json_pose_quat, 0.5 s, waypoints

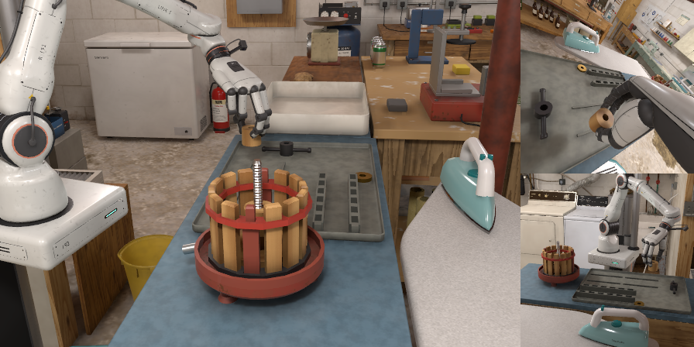R 422 423 118, 8 -3 -100, 87 -49 8, 41, tips 21 35 177, 34 98 178, 9 95 177, -14 59 80, -31 59 72. Base. Camera 941 -816 538, -34 86 -38, 93 36 -2
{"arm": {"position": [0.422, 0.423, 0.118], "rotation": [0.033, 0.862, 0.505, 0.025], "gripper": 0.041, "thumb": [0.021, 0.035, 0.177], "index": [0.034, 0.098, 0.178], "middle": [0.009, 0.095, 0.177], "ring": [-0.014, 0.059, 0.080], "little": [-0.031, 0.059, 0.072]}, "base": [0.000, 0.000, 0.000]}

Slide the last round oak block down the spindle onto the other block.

{"arm": {"position": [0.468, 0.316, 0.159], "rotation": [0.036, 0.852, 0.522, 0.026], "gripper": 0.026, "thumb": [0.022, 0.053, 0.172], "index": [0.033, 0.087, 0.175], "middle": [0.008, 0.089, 0.175], "ring": [-0.014, 0.062, 0.079]}}
